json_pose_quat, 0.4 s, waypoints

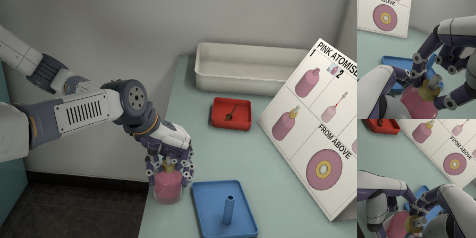R 667 18 891, -1 -1 -100, 88 48 -1, 26, tips 15 27 124, 23 68 125, 7 67 125, -10 40 66, -22 39 59. L 667 18 846, 12 -87 -47, -99 -13 0, 58, tips 16 -12 124, 24 -84 125, 7 -85 125, -10 -43 56, -22 -42 51. Camera 729 -658 1449, -5 84 -54, 100 9 4
{"right": {"position": [0.667, 0.018, 0.891], "rotation": [0.000, 0.510, 0.860, -0.006], "gripper": 0.026, "thumb": [0.015, 0.027, 0.124], "index": [0.023, 0.068, 0.125], "middle": [0.007, 0.067, 0.125], "ring": [-0.010, 0.040, 0.066], "little": [-0.022, 0.039, 0.059]}, "left": {"position": [0.667, 0.018, 0.846], "rotation": [0.337, 0.645, -0.567, 0.386], "gripper": 0.058, "thumb": [0.016, -0.012, 0.124], "index": [0.024, -0.084, 0.125], "middle": [0.007, -0.085, 0.125], "ring": [-0.010, -0.043, 0.056], "little": [-0.022, -0.042, 0.051]}}

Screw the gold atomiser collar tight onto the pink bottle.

{"right": {"position": [0.668, 0.018, 0.892], "rotation": [0.001, 0.642, 0.766, -0.002], "gripper": 0.005, "thumb": [0.020, 0.065, 0.107], "index": [0.022, 0.048, 0.118], "middle": [0.005, 0.049, 0.117], "ring": [-0.010, 0.040, 0.063], "little": [-0.020, 0.039, 0.056]}, "left": {"position": [0.667, 0.018, 0.847], "gripper": 0.043, "thumb": [0.017, -0.033, 0.121], "index": [0.023, -0.074, 0.125], "middle": [0.007, -0.073, 0.123], "ring": [-0.011, -0.043, 0.056], "little": [-0.021, -0.041, 0.052]}}
